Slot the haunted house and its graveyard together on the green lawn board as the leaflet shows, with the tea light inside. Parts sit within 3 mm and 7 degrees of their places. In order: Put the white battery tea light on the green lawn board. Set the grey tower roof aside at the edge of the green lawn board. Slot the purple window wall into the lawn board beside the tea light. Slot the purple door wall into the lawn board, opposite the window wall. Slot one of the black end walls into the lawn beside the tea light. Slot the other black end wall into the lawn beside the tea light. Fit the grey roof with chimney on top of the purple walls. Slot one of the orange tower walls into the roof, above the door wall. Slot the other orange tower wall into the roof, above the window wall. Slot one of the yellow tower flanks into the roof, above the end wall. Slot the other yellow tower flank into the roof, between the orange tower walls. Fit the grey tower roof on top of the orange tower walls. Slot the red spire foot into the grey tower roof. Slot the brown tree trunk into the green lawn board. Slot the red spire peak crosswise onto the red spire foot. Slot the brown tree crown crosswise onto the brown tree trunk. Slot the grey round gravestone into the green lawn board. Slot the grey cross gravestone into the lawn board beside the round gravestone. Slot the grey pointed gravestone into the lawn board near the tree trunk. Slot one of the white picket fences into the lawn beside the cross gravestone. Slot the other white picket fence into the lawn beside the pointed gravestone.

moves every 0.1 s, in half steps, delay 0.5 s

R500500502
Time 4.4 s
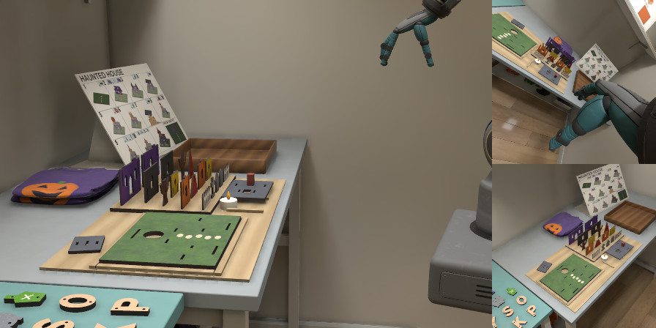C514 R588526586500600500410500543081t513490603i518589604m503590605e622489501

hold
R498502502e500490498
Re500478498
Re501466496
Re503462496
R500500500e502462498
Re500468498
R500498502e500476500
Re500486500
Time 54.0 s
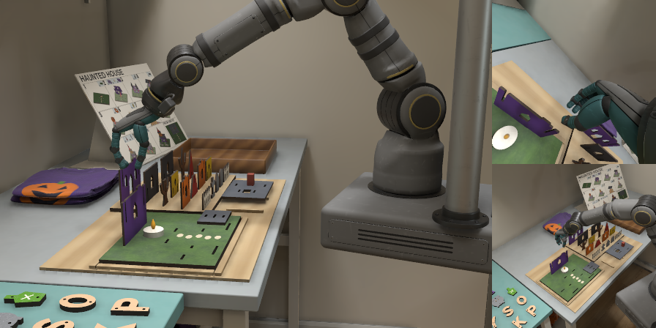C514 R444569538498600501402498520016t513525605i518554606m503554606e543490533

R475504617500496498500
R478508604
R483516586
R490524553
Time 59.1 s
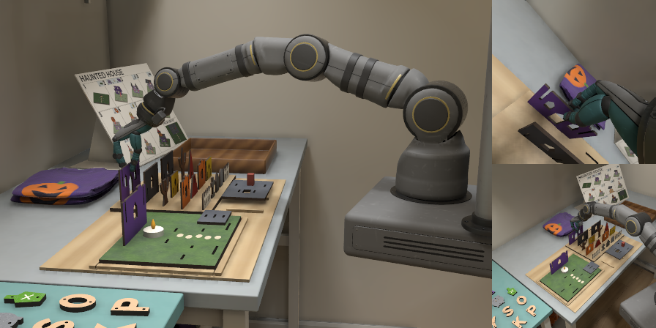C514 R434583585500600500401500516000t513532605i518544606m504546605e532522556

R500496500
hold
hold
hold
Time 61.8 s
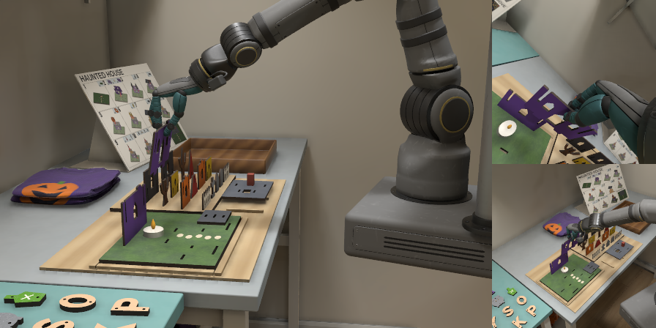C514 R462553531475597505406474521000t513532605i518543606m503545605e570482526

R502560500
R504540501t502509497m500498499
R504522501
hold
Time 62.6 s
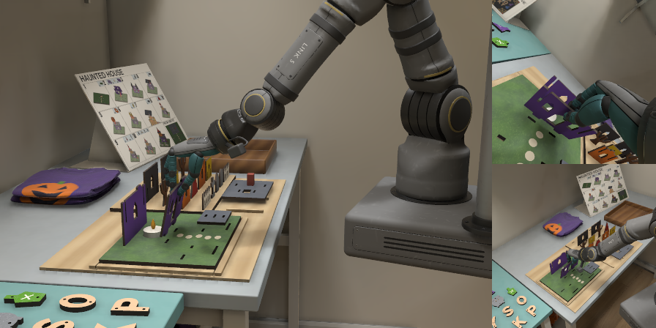C514 R468579520470595506407470521000t513532605i518543606m503545605e562486517

hold
R502502500499502504500
R504504501
R504506501499502504500
hold
R504504501
R506502501e498498508
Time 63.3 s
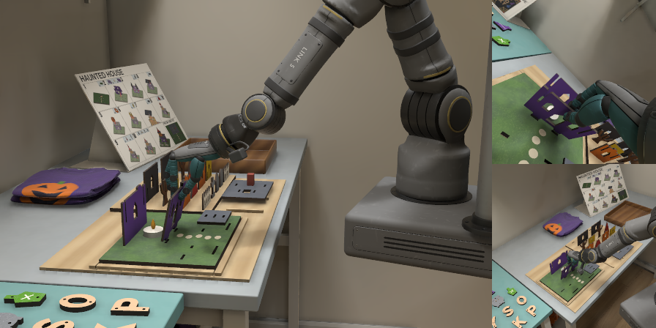C514 R469580519470595506407470521000t513532605i518543606m503545606e561486517

R506502501e500498510
R506500503
R504502503
R500502502
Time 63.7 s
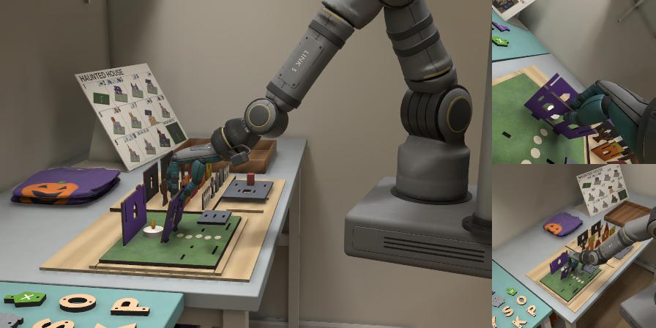C514 R469581519468595506408468522000t513532605i518543606m503545606e561487517

hold
hold
hold
R491500506499502485500
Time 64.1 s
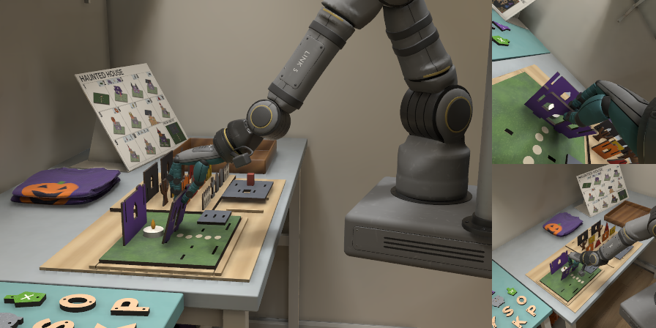C514 R470581519468595506408468522000t513532605i518543606m503545606e561486518

R482502509497502471500
R480502508496502467500
R477500502496498477500
R478498500495498483500e479506512
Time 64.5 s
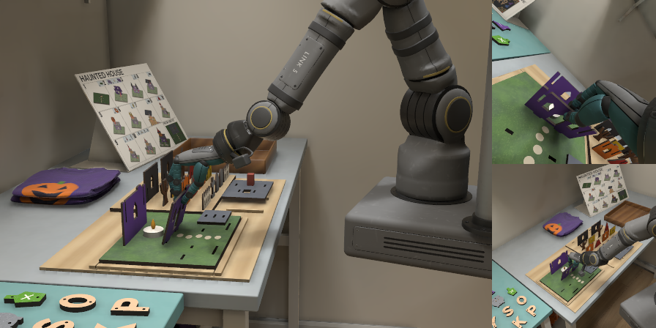C514 R470582519468595506408468522000t513532605i518543606m503545605e561487518

R479500502497500483500e472500552
R487500506496500481500
R493502503496498487500
R498502502497498493500t501508498i499495498
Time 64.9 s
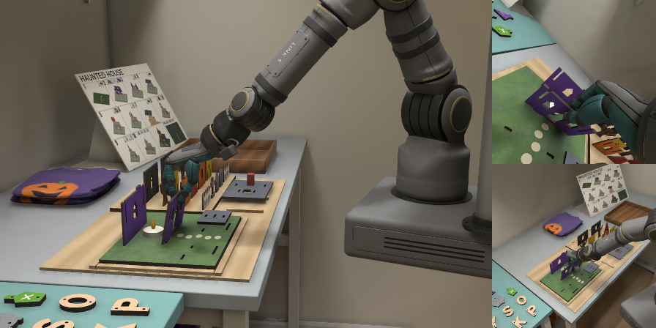C514 R468582520484599505404483524000t514532605i518543606m503545606e560488514

Rt501503499i500498499m500499499
Rt500499500i500501500m500501500
hold
Rt500498500i500501500m500502500
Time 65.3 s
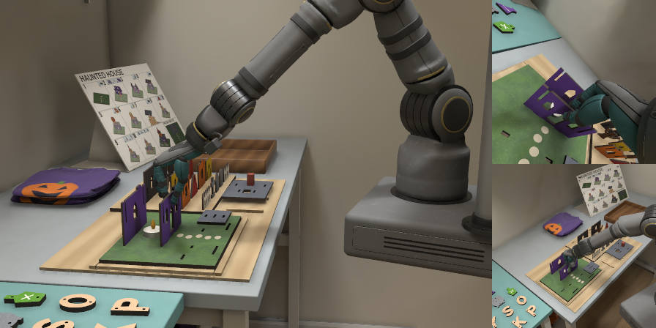C514 R465583520494600503403493524000t514532605i518543606m503545606e556489519

Rt500498500i500502500m500503500
Rt500495500i500505500m500505500
Rt500493500i499510500m500506500
Rt500496500i499508500
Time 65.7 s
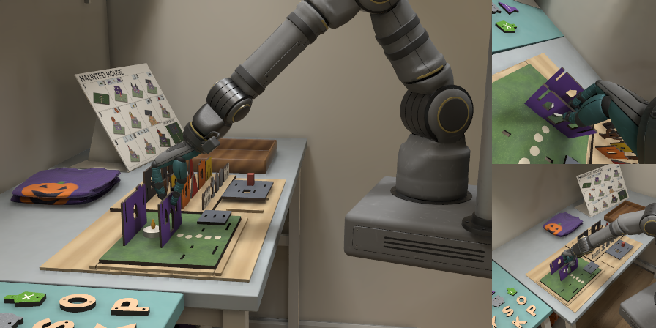C514 R464583520496600502403495523002t514531605i519545606m503546606e554489521

hold
Ri500501500
Rt499501500
hold
hold
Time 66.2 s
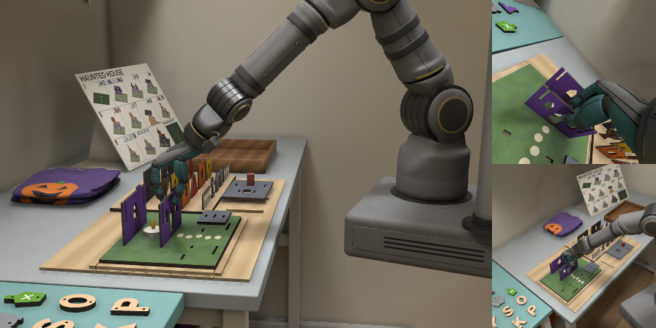C514 R464583520495600502403495523011t513526605i518549606m503551605e554489521

hold
R500484500
R502464502
R501442506
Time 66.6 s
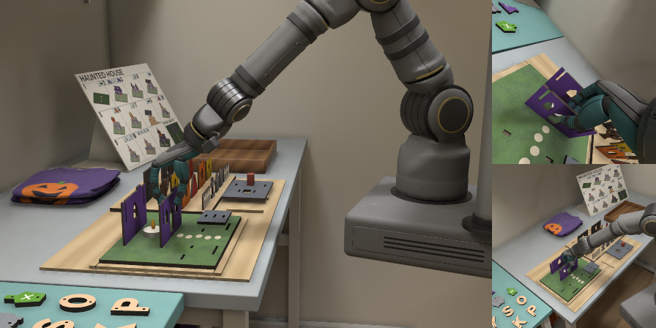C514 R464583520495600502403495523017t513524605i518554606m503553605e554489521

R497432518
R486444552
R475466589498498498500
R468490614498496498500
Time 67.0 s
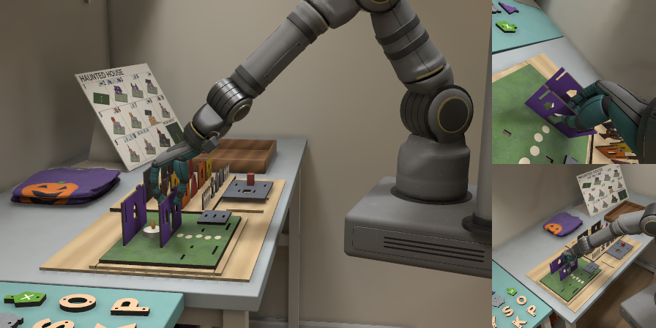C514 R464582520496600502403495523016t512525605i518554606m503553605e555489522

R464502621498496498500
R464508623498496498500
R465510626498496498500
R465510626498494498500
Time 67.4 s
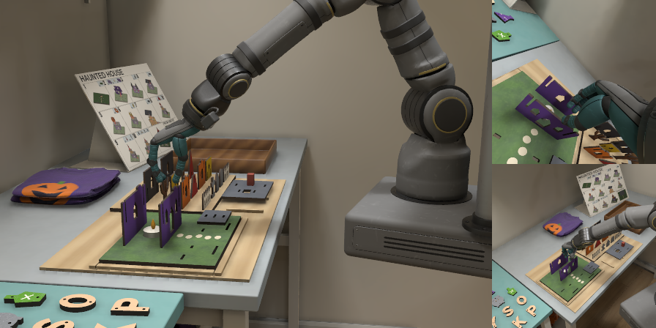C514 R464572523495600502403495523016t512525605i518554606m503554605e559486527

R465510626
R466508624498496500500
R466510622498496500500
R468514610
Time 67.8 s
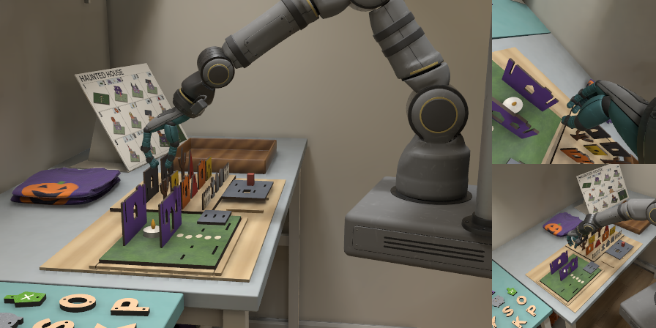C514 R457571544497600501402497521016t512525605i518554606m503554605e554489538

R474520593500496500500
R485526558
R495530527
R499522506
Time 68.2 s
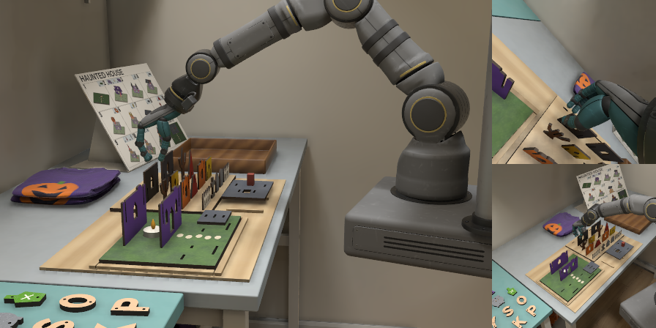C514 R451573567499600500402499518016t512525605i518554606m503554605e549497552

hold
hold
hold
hold
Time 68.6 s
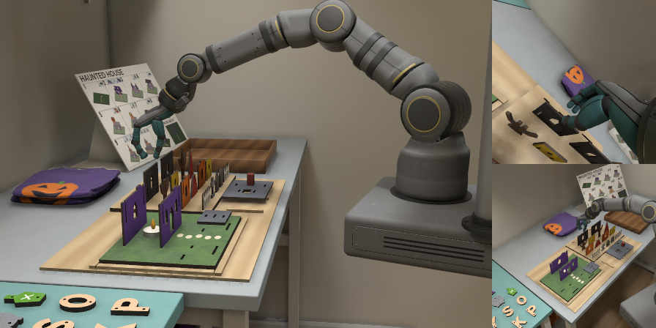C514 R446576585500600499401500516016t512525605i518554606m503554605e545507563

hold
R500500498
hold
hold
hold
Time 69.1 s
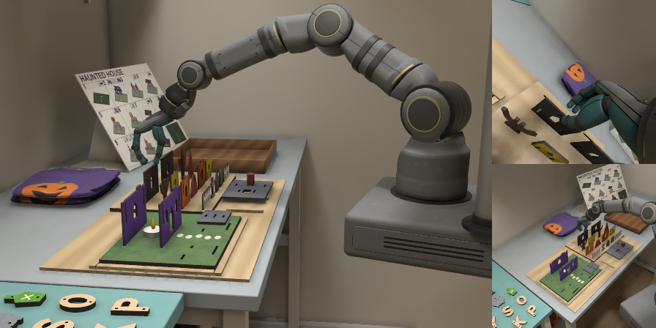C514 R446579585499600500401499516016t512525605i518554606m503554605e544509563

R502512498500500498500
R502526498
R500534498
R500530500
R500520500
hold
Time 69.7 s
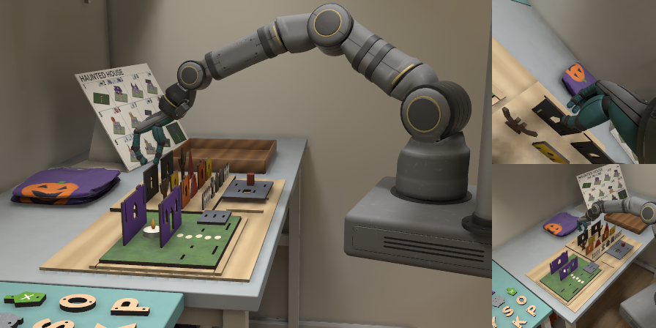C514 R446579585499600500401499516016t512525605i518554606m503554605e544509563

hold
Rt500504500i500495500m500497500
Rt500506500i500492500m500494500
Rt500506500
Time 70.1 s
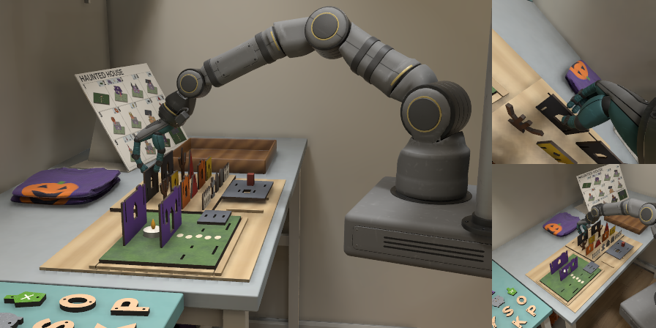C514 R446584585500600500401500516016t512525605i518554606m503554605e543510563

Rt500506500i500492499m500494500
Rt500506500i500494499m500494500
Rm500494499
Rt501505498m500499499
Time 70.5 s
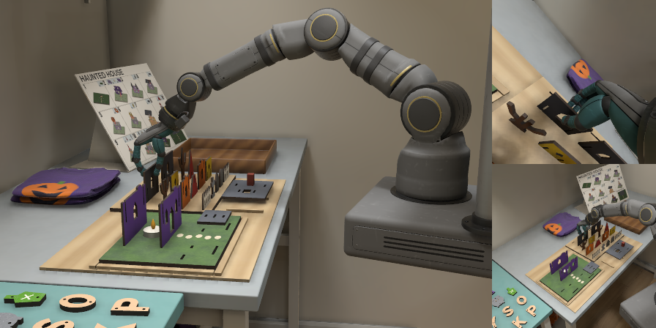C514 R446586585500600500401500516015t512526605i518553606m503553605e543511563

Rt501508496i499494497
R502498502i499495498
R502488502m501499499
R502478500t501507498
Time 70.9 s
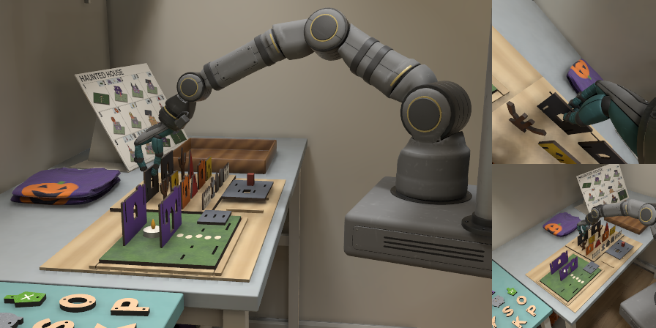C514 R446586585500600500401500516002t512531605i518545606m503546606e543511563

R500472500
R500472500
R500478500
hold
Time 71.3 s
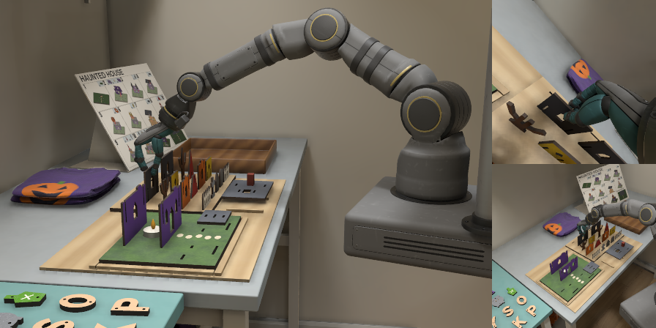C514 R446586585500600500401500516000t513532605i518545606m503546605e543511564

hold
hold
R500484500
R500466500
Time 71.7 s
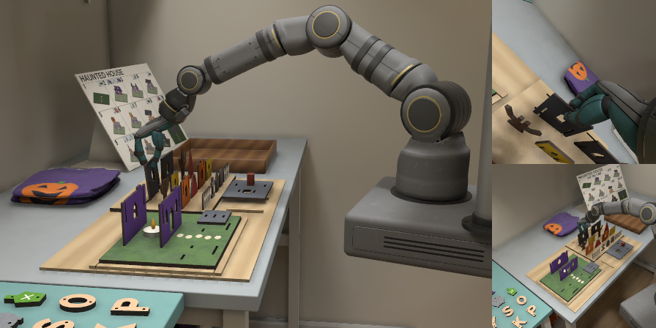C514 R446581585500600500401500516000t513532604i518545606m504546605e543509563

R502440492
R504424480
R505422464498492500500
R505434454498482502500
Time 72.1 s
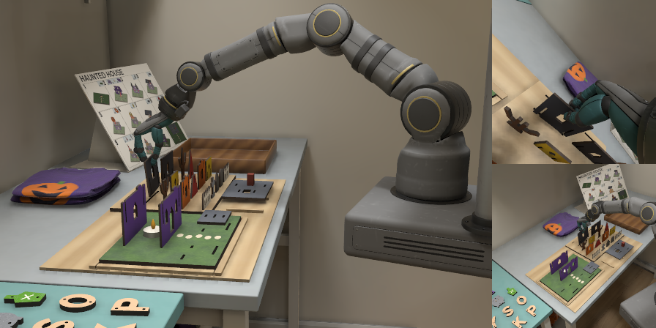C514 R446580585500600500401500516000t513532604i518545606m504546605e544509563

R506450446498470502500
R508464438498462502500
R509476432498458502500e515498517
R507484430498456502500e511502518
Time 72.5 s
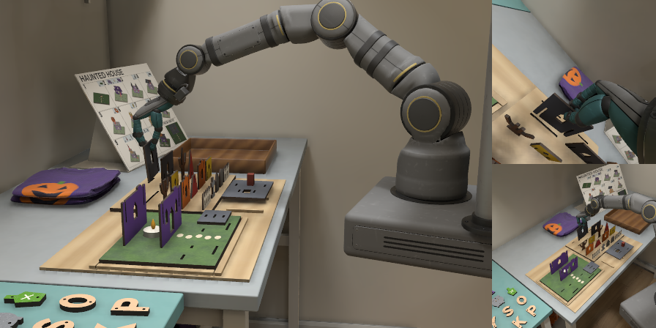C514 R446569582500600500401500516000t513532604i518545606m504546605e546505561

R509488431496456501500e507504516
R510490429496456501500
R510492429496456501500
R508492428496456501500
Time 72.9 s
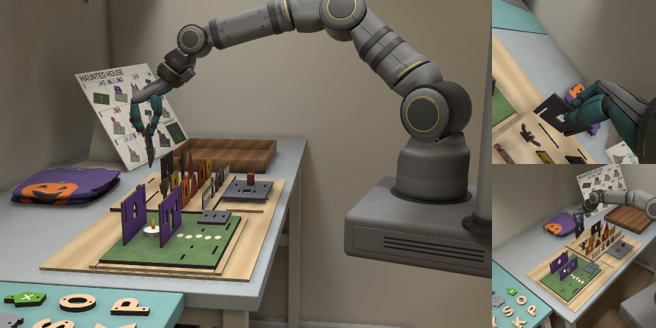C514 R447560572499600499400499496000t513532604i518545606m504546605e549501560

R507492430496456501500
R509490431497458504500
R510490429497458504500
R510490427496458501500
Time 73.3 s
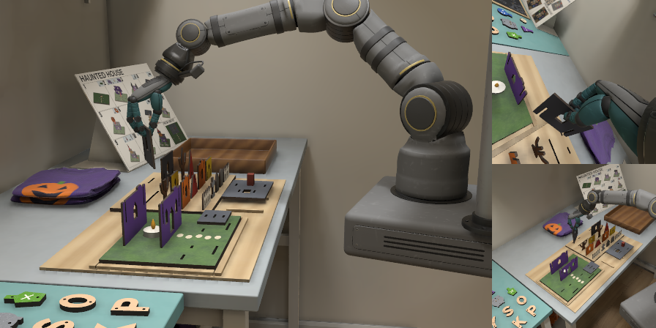C514 R449558558499600497405498469000t513532604i518545606m504546605e551501563

R508490428496456501500
R507492430496456501500
R507492430498456502500
R510492429498458502500
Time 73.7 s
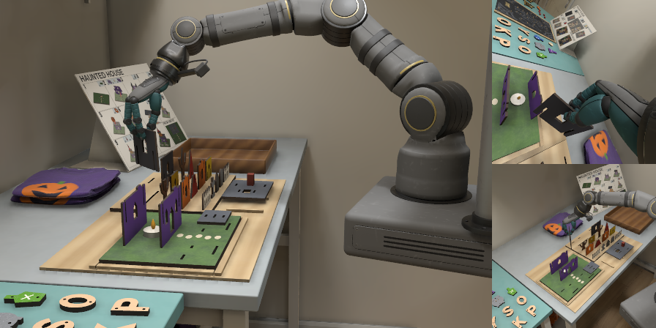C514 R450557545498600495417496444000t513532604i518545606m504546605e549503564

R510492429498458502500
R510490429495458503500
R508492428496456501500
R509496432498458502500
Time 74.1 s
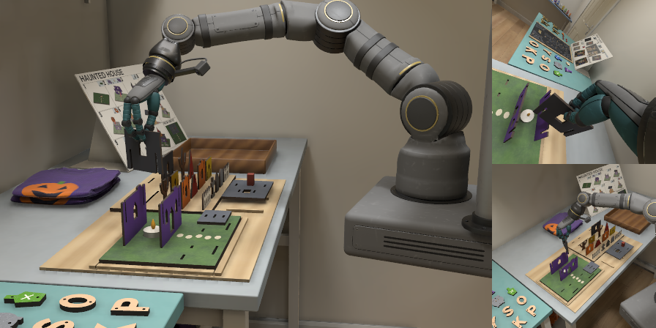C514 R452555531499600492436494423000t513532604i518545606m504546605e545506563

R506518446498470502500
R505538466498482502500
R503544484
R503536496
